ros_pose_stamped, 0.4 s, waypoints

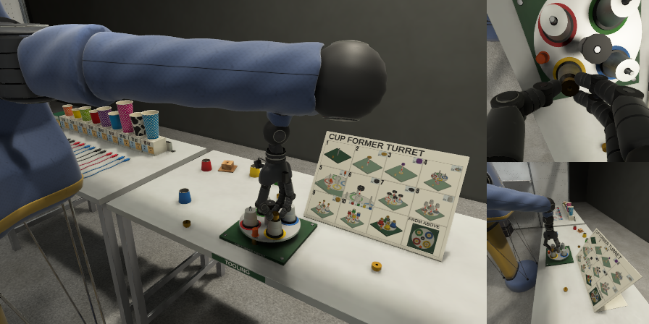R 570 -484 124, 0 0 -100, 96 -29 0, 17, tips 0 -20 176, 15 19 178, -15 20 178. Base. Camera -248 -944 710, 75 53 -40, 57 -82 -2
pose: {position: {x: 0.5698, y: -0.4844, z: 0.1238}, orientation: {x: -0.804, y: -0.595, z: 0.000, w: 0.001}}
gripper: {position: 0.0166}
thumb: {thumb_x: 0.0000, thumb_y: -0.0198, thumb_z: 0.1763}
index: {index_x: 0.0152, index_y: 0.0188, index_z: 0.1776}
middle: {middle_x: -0.0152, middle_y: 0.0197, middle_z: 0.1782}
base: {forward: 0.0000, left: 0.0000, turn_left: 0.000}

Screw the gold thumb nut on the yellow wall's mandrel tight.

pose: {position: {x: 0.5700, y: -0.4834, z: 0.1232}, orientation: {x: -0.878, y: -0.478, z: 0.000, w: 0.001}}
gripper: {position: 0.0020}
thumb: {thumb_x: 0.0000, thumb_y: -0.0128, thumb_z: 0.1743}
index: {index_x: 0.0152, index_y: 0.0158, index_z: 0.1766}
middle: {middle_x: -0.0152, middle_y: 0.0127, middle_z: 0.1762}
